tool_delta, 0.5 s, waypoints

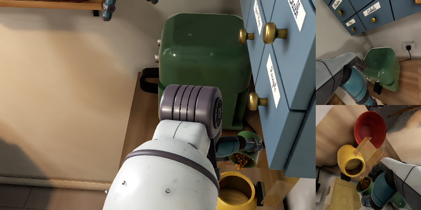R 173 588 481, 84 47 27, -54 75 38, 49, tips 21 24 153, 29 95 154, 5 91 154. L -74 428 822, 0 100 0, -77 0 -64, 119, tips 21 13 152, 30 -130 154, 6 -130 154. Camera 879, -1 69 73, 100 1 0

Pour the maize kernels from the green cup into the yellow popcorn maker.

R503500498498494509485t504540488i500474494m501485496 L500500500
